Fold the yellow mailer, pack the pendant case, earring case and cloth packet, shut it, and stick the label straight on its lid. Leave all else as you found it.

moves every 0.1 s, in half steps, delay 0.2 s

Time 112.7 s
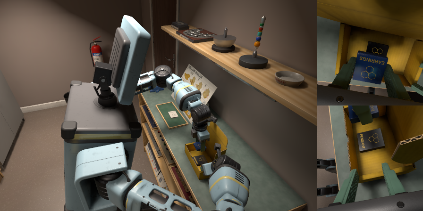C533 R548696406485578561597500524044e528632303 L546688432508600502522500402051e501614494

L501566499
L501550501
L501534501
L501518501
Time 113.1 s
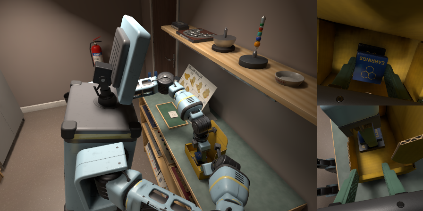C533 R548696406485578561597500524044e528632303 L547703428509600502522500402051e504624490

hold
hold
hold
hold
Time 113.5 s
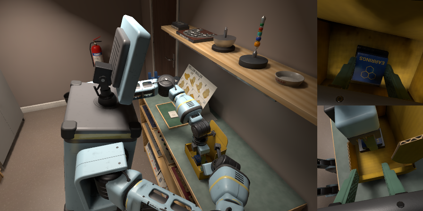C533 R548696406485578561597500524044e528632303 L547706429509600502522500402051e504625489

L501500501501500501540
L503500500501500501540
L501502499500500500539
hold
L501502501
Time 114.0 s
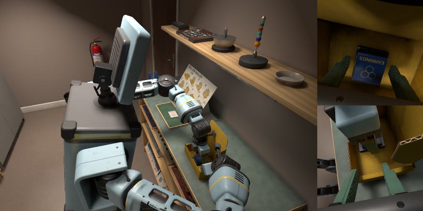C533 R548696406485578561597500524044e528632303 L547706428509600502522500403086e504625489

hold
L503484500
L503458500
L503436500
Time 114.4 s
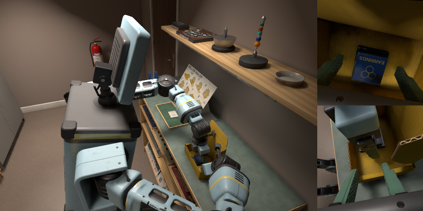C533 R548696406485578561597500524044e528632303 L547706429508600502522500403097e504625489

L500426503e493454510
L497432514e490456518
L494450531e484468532
L486470552e478478549
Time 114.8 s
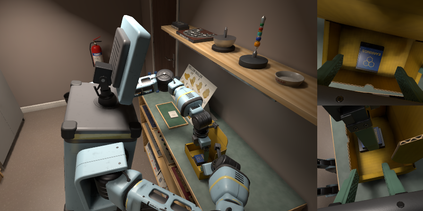C533 R548696406485578561597500524044e528632303 L546690430509600502522500402097e502616492

L479484570e471484565
L473496590e459492584
L468498611e446490594
L462500625e433494601
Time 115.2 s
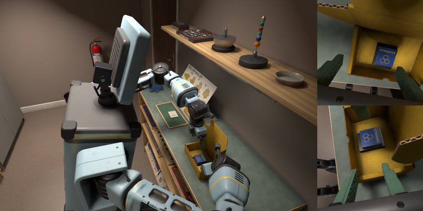C533 R548696406485578561597500524044e528632303 L541685445509600502522500402097e495612507

L462500628e425500598
L466504630e419506589
L471506631e415510579
L471510631500498503500e412514571
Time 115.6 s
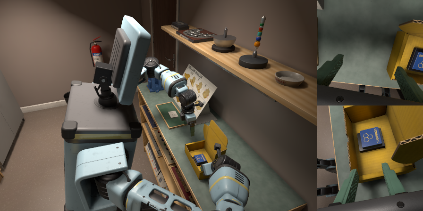C533 R548696406485578561597500524044e528632303 L534685469509600502522500402097e483611523

L474510631e414516561
L474510631e413518554
L472510632e416520545
L472508630e420518535
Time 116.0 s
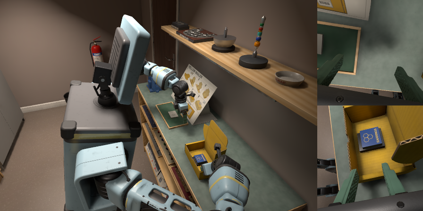C533 R548696406485578561597500524044e528632303 L527687502508600501523499403097e459615542

L474510623e429516527
L480508606
L483508580
L491502551
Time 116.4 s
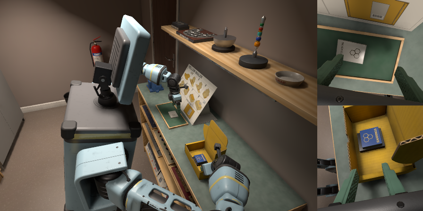C533 R548696406485578561597500524044e528632303 L521688529508600501523499403097e444619548

L498502521
hold
hold
hold
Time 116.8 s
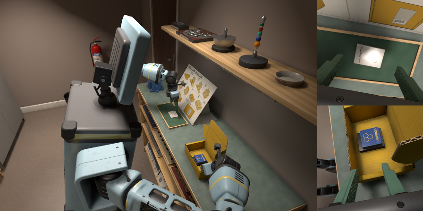C533 R548696406485578561597500524044e528632303 L520689535508600502523500403097e440620549

L500522500
L499544499
L499556499
L499556499
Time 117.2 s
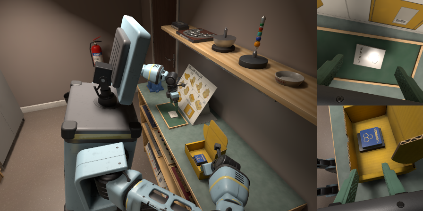C533 R548696406485578561597500524044e528632303 L519693535508600502523500403097e441622549

L499552499e510508499
L500546500
L501534501
L501528501
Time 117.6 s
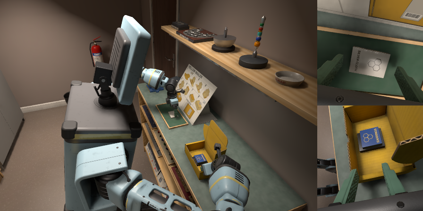C533 R548696406485578561597500524044e528632303 L519704535508600502523500403097e443624549

L503516500
hold
hold
L501502499500500500460
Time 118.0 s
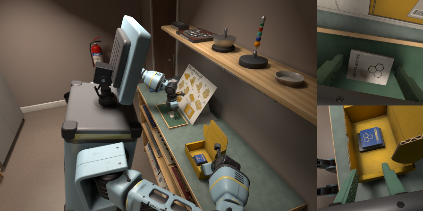C533 R548696406485578561597500524044e528632303 L519708535508600502523500403097e444626549

L501502499500500500460
L501502501500500500460
L501500501500500500460
L501502501500500500490
L503502500500500500490
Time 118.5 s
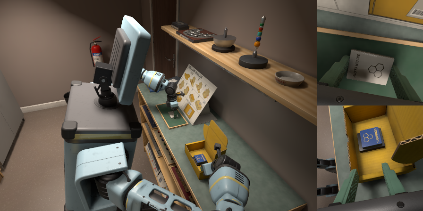C533 R548696406485578561597500524044e528632303 L519708535509600502523500403074e444626549

L503502500501500501490
L503502500501500501490
L503502500500500500500
hold
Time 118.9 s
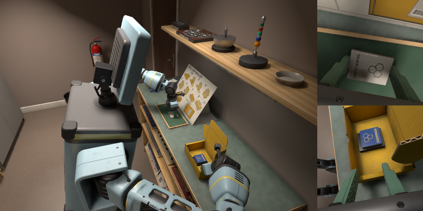C533 R548696406485578561597500524044e528632303 L519708535508600502523500403072e444626549

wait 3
L503470500
L503438497
L506412486
L510406470e497464497
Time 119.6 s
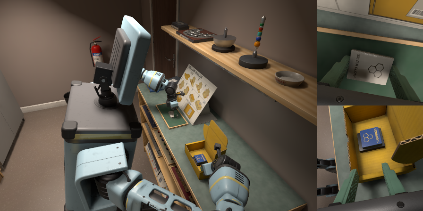C533 R548696406485578561597500524044e528632303 L519703535509600502523500403072e442624549

L520426434e526462489
L527456399
L531480376
L534494368
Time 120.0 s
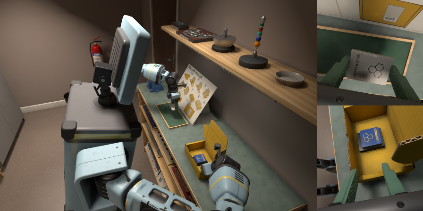C533 R548696406485578561597500524044e528632303 L521686524509600502523500403072e447617547

L535502366e587480458
L535502366e589476448
L534500368e590484438
L534500365e589490431
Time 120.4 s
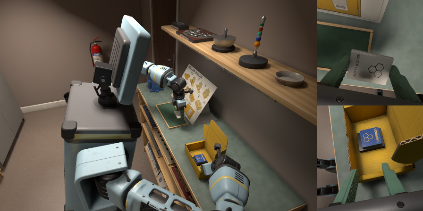C533 R548696406485578561597500524044e528632303 L528684495508600503523501403072e466613537

L535502369e586494422
L536502373499502499500e579496418
L538502380e571500412
L537504386e564504411
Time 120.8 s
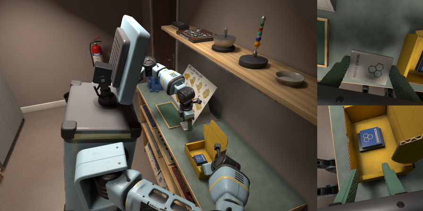C533 R548696406485578561597500524044e528632303 L534684469508600503523501403072e482611525

L539504390e555506408
L533508399e548512409
L528508420e532510427
L519520442e524516447
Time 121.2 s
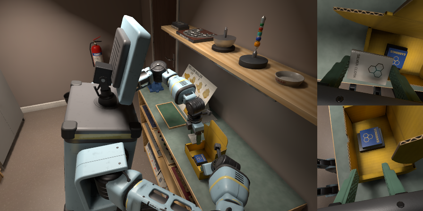C533 R548696406485578561597500524044e528632303 L543685440508600502522501402072e499612500

L515534466
L509550483
L504558493
L501558499
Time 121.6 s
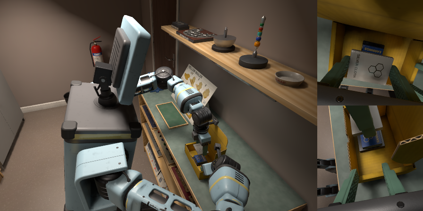C533 R548696406485578561597500524044e528632303 L546689429508600502522500402072e502616492

L501546501
L501530501
L501516501
hold
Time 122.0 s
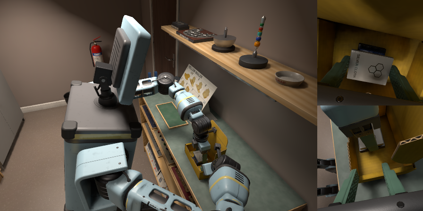C533 R548696406485578561597500524044e528632303 L547702429508600502522500402072e504623490

hold
L503500500
L503500500500500500528
R499520499
L503496500
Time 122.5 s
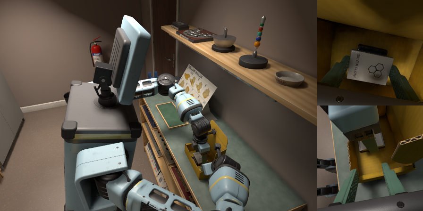C533 R548696406485578561597500524044e528632303 L547703429509600502522500402072e504624490

R499522499 L503472500500498500500e497478500
R499524499 L504444501499496501500e496462504
L503424509493490501500e488456520
R499526499 L498420518487480501500
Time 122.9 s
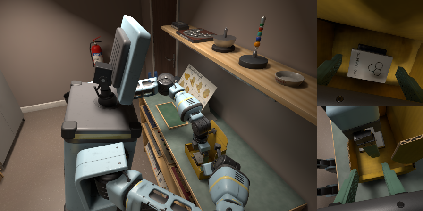C533 R548696406485578561597500524044e528632303 L547700428509600502523500403100e503622490

L492424535477466502500
L484446549467456504500
L483454558463450502500
L485454559462450504500
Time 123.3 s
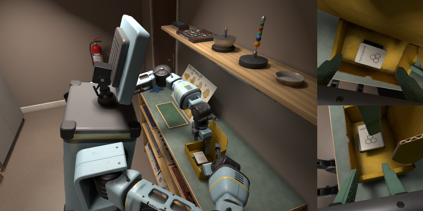C533 R548696406485578561597500524044e528632303 L545682434508599490542488410100e496613505

L488458554460452508500e436506589
L495464547459456512500
L505472537456460518500
L516482529453466523500
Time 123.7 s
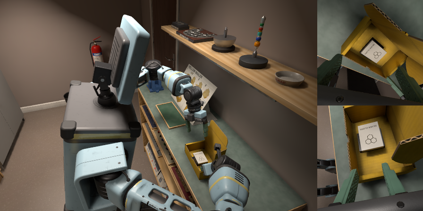C533 R548696406485578561597500524044e528632303 L541672446513593465572467439100e482615525

L525490520451472527500
L529492516450474529500
L532492513450476529500
L534492512450478529500
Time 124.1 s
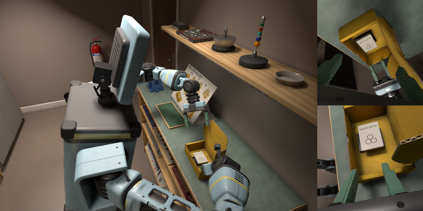C533 R548696406485578561597500524044e528632303 L545667452509577437590466472100e477626532

L535492511450478529500
L537492512450476529500
L537490512449476527500e495574491
L537490515449476527500e492590486
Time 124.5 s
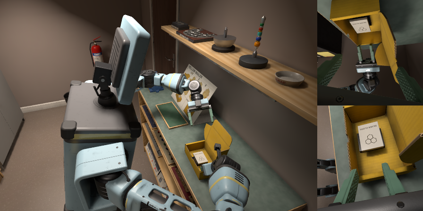C533 R548696406485578561597500524044e528632303 L551665454508554416598479496100e476635532

L538492516449476530500e492592477
L538492513451478530500e493584473
L535492499459482523500e498568469
L531496484470486518500e503554469
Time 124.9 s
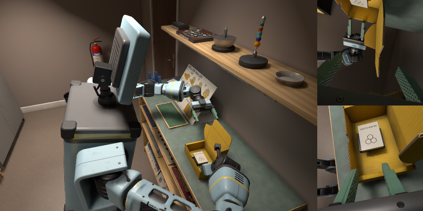C533 R548696406485578561597500524044e528632303 L559662458516520403598504517100e475653529

L525496468483492508500e509538469
L518504455e512528469
L516500451e516520468
L515502452
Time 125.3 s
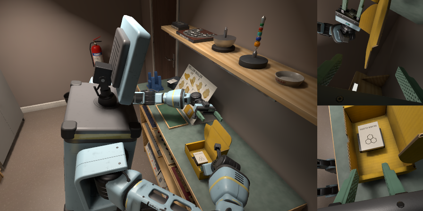C533 R548696406485578561597500524044e528632303 L565661455524500403594522524100e475665522

L510502470
hold
hold
hold
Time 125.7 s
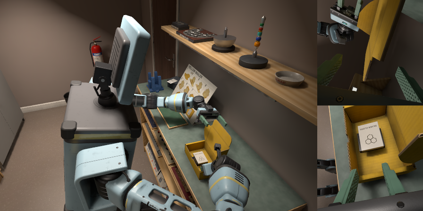C533 R548696406485578561597500524044e528632303 L567661445525500403594522524100e479668516

hold
R499528499 L496502499501500496460
L489500497503500489460
L485500495503500486460
R497528497 L485498495503500486460
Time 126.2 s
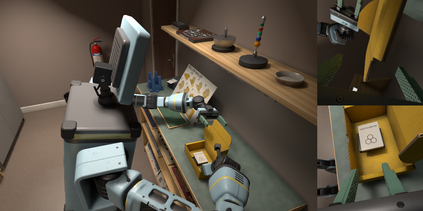C533 R548696406485578561597500524044e528632303 L566661445525500403595519524091e477669517

L485498495505500485460
L486500497503500486460
L493500498502500493460
L497500500502500493500
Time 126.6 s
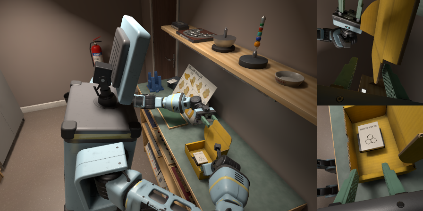C533 R548696406485578561597500524044e528632303 L562660444525500403597507525033e474670519

L494502497508502473500
L489504497515500449500
L487506496517500437500
L487508496518500435500
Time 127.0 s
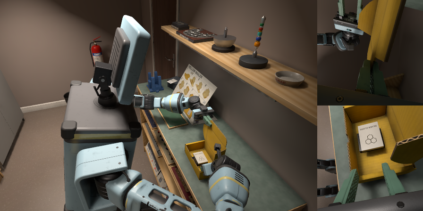C533 R548696406485578561597500524044e528632303 L560660444524500403597490524002e473673519

L489510497518500435500
L490512496517500434500e487518496
L492514497517500434500
L493516496518500435500
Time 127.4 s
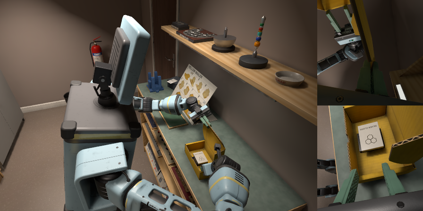C533 R548696406485578561597500524044e528632303 L556661443524500403583449521002e470676518

L494520497518500435500
L494522497518500435500
L497524497518500435500
L500526497518500435500
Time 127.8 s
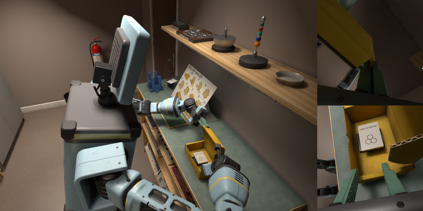C533 R548696406485578561597500524044e528632303 L554663442525500403542410511002e467682515

L504526499518500435500
L506528500518500438500
L507528499518500438500e497512486
L508528500517500442500
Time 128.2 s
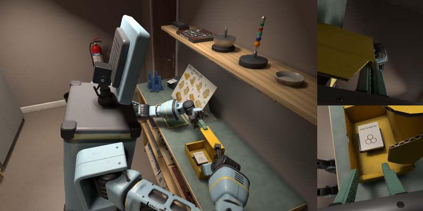C533 R548696406485578561597500524044e528632303 L553667442525499403492400499002e466687510

L507524499512500466500
hold
hold
R497530497 L501508504495500530538
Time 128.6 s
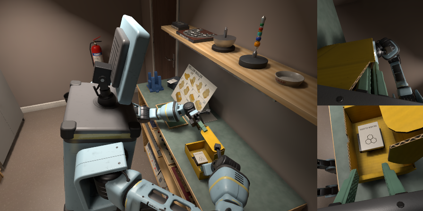C533 R548696406485578561597500524044e528632303 L553669442525499403458410491002e466688509

R500530497 L498502510488500556500
L497494523486500561500
L495488535486500555500
L492486549486500555500
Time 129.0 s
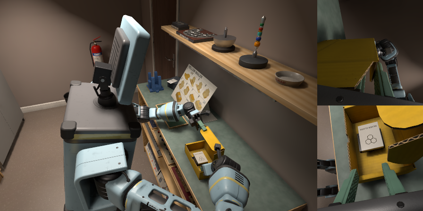C533 R548696406485577562597500524044e528633303 L553669444525499403482402496029e465686512

L490486562488500556500
L495490566496502540500
L502496562510504513500
L509504550523508481500e514466523
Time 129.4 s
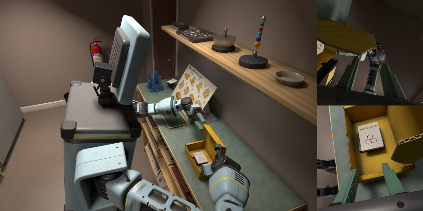C533 R548696406485577561597500524044e528633303 L550666455524501403522403504040e462681520

L513510540532510458500
L516512537536512448500
L519512537536512446500
L521514536536514448500
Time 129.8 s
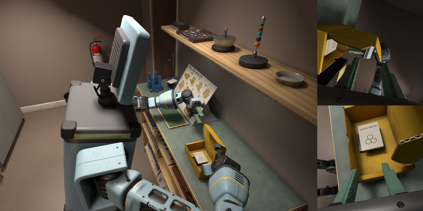C533 R548696406485577561597500524044e528633303 L551666466521515403504401485040e466675523

L522516532538514450500
L526520522540518453500
L531526515542522457500
L537528506543526461500
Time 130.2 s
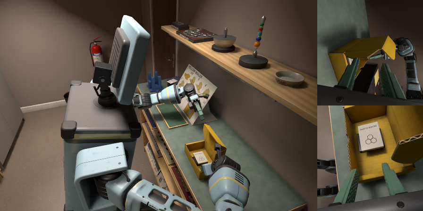C533 R548696406485577561597500524044e528633303 L555668473521531407467413463040e469671524

L538534502546528464500
L541534499547528466500
L541534499546528467500
L538538491539522471500
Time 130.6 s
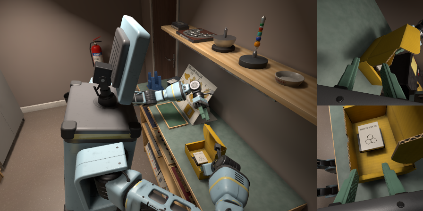C533 R548696406485577561597500524044e528633303 L563675474517557420432448448040e480662519

L533544482529516481500e520488481
L525546471516508490500
L516542465504502496500
L502534470500500497500
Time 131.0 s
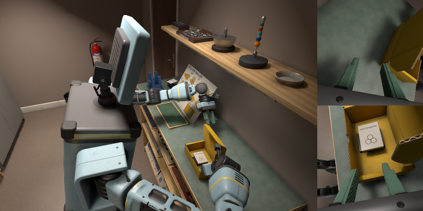C533 R548696406485577561597500524044e528632303 L570683471518573434417476450040e485659515

L490516479501500496500
L479502487502500493500
L469494488500502492500
L462490487499506490500
